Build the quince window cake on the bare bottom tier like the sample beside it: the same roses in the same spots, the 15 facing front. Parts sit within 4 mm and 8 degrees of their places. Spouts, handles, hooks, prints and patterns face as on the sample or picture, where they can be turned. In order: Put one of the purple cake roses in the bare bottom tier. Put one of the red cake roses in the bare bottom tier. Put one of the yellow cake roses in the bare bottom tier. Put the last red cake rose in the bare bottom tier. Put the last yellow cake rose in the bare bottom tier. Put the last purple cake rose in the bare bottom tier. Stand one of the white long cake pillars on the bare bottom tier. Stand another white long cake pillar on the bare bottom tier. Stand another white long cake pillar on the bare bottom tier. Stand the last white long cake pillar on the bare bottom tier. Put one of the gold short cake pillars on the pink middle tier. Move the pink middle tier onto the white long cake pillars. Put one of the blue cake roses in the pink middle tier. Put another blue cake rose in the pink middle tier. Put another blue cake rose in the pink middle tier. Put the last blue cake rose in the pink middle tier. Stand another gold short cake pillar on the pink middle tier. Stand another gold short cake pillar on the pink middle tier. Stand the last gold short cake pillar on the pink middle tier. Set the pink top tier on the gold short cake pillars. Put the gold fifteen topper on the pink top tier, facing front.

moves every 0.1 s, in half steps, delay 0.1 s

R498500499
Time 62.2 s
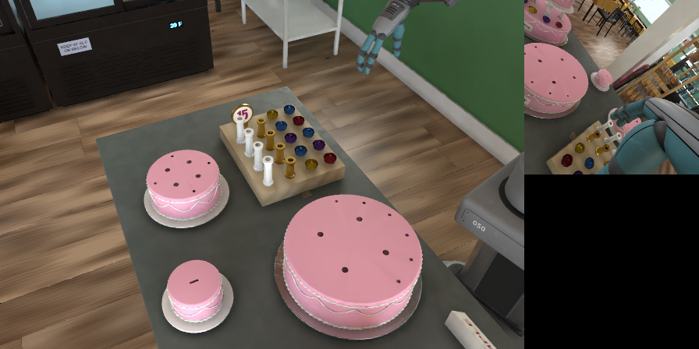C545 R556620456500600500420500440080t513490603i520589604m505590605e646579441

hold
Ri501500500
Rm501500500
Ri502500500m502500500
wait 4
R496504498i500499500
R488522501501494498500t500506501i500491501m500494500e487502505
R477544507501488498500t500511501i500486501m500488500e473510521
R464570512500480500500t500512501i500486501m500488500
R456588515500476500500t500512500i500488500m500488500
R450598515500470500500t500511500i500489500m500488500
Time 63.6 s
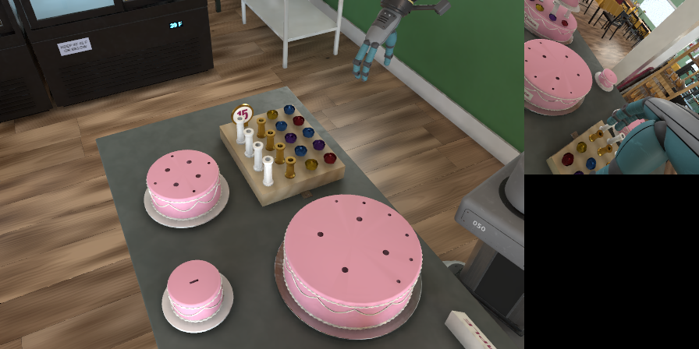C545 R552629457500600500425500433062t513501605i520574606m505578605e639583447

R449602517500466500500t500511500i500497500m500489500
R449604517502464501500t500505500i500496500m500495500
R449606517502464501500t500504500m500496500
R450604515502464501500t500503500
R451604516500464500500t501516498i499491499m500491498
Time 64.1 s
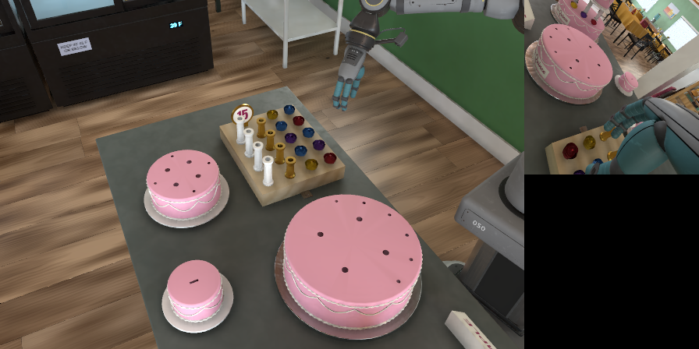C545 R540653462500600500446500416041t513512605i520566606m505566605e623600460

R456602515500468500500t500502500i500498500m500498500e419574510
R459598513502472501500t500498500i500501500m500501500e426566500
R470582509502478501500i501504500
R480562506502484501500
R489536504
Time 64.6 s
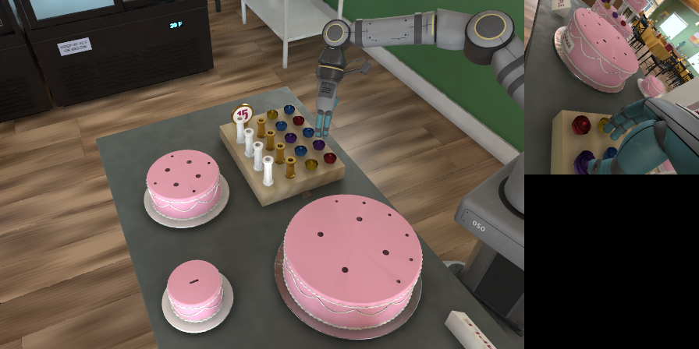C545 R531675465500600500467500406037t513515604i520564605m505564605e607616461

hold
hold
R499498497
hold
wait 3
R499498497
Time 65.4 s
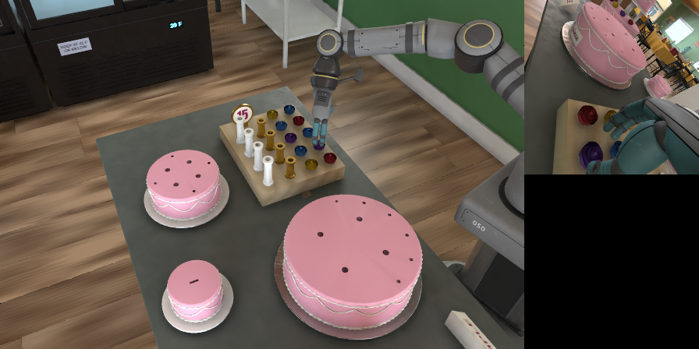C545 R530678465500600500469500405038t513514604i520565605m505565605e606617461

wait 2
R497514501
R497528503t500503500i500497500m500498500
R497536501t500506500i500495500m500495500
R500532500
R500520500t500505500i500495500m500495500
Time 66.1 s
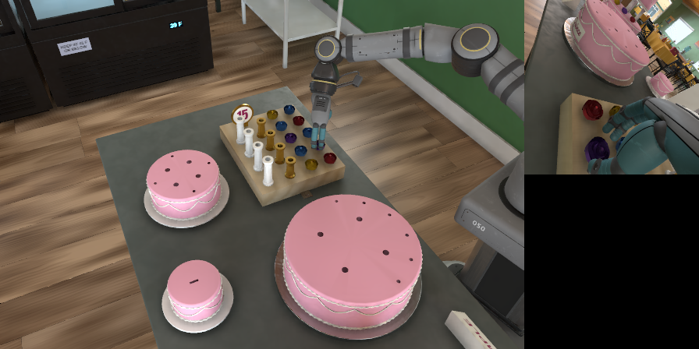C545 R530683466500600500469500405029t513518604i520561605m505561605e605620462

Rt500504500i500495500m500495500
Rt500499500i500495500m501500500
Ri500497500m500501500
Rt500506498i499499499m500498499
Rt501512498i499497499m499495499
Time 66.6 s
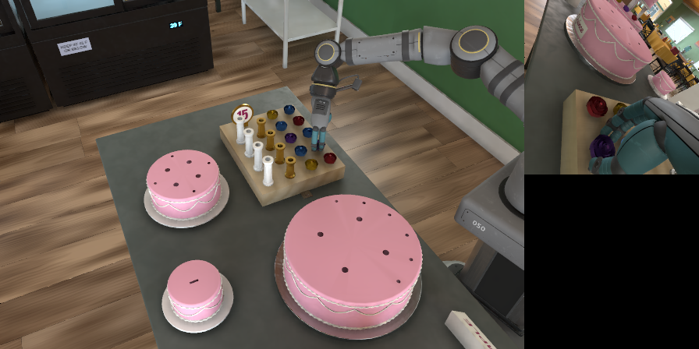C545 R530684466500600500469500405026t513519604i520556605m505559605e605620462

R499488497t501510498i499498499m500496499
R499476497i500496499m500496499
R499458497t500508498m500495498
R502448496
R506434481500498500500i499496499
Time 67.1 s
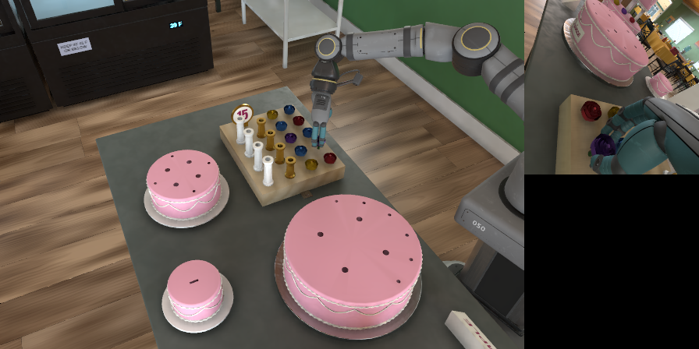C545 R530678466500600500469500405024t513521604i520557605m505559605e606617461

R515428461500494500500
R526434433500490500500
R538444410500488500500e548432491
R545458393501488498500t501510498e550432487
R548468386499488497500t501511498i499495499m500495499e547438484
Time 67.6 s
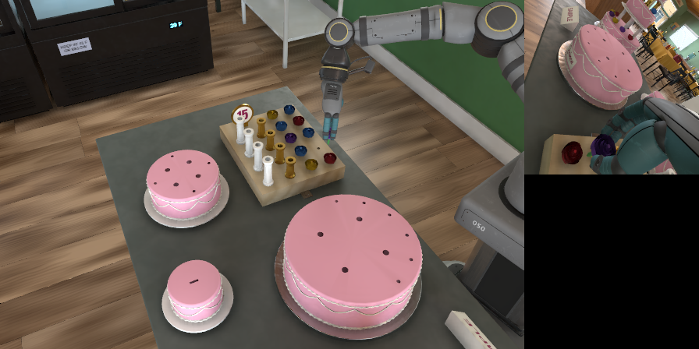C545 R536664450500600501476501403024t513521604i520557605m505558605e615604460

R547476383498486499500t501512497m500494498e540448483
R547480383498484499500t501513497i499494499
R548484381498484499500m500493498
R548486381498484499500
R548490381498484499500t500512497
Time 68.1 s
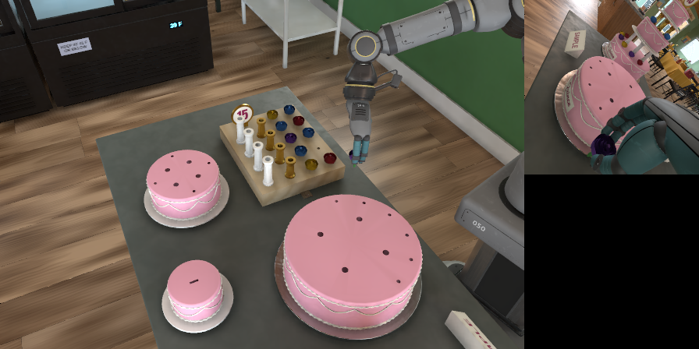C545 R547660424500600501487501401023t513521604i520557605m505558605e623593455

R547492383498484499500
R547494383498486499500
R547496383500486500500
R548500386500488500500
R545506393498488499500
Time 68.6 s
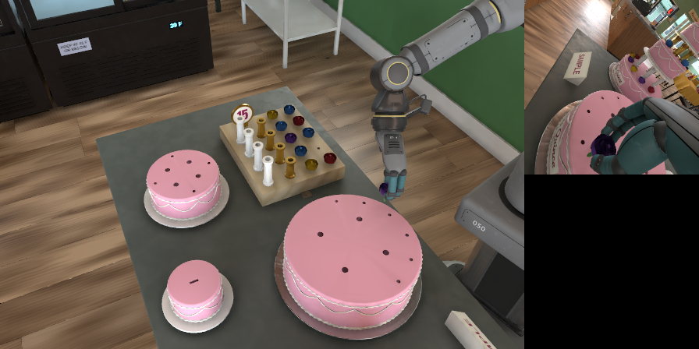C545 R558659397500600501499501400023t513521604i520557605m506558605e624587450

R537512411498490499500
R526516433
R514512463t500510498i500495499m500494499
R505506485t500508498i500496499m500495499
hold
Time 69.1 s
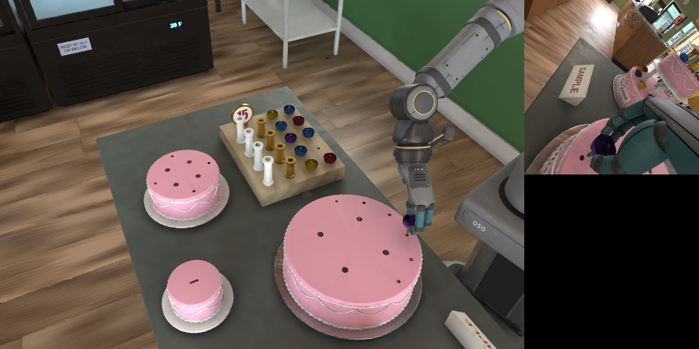C545 R564661383500600500503500400024t513521604i520557605m506559605e622585447

hold
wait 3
R498502499
hold
hold
hold
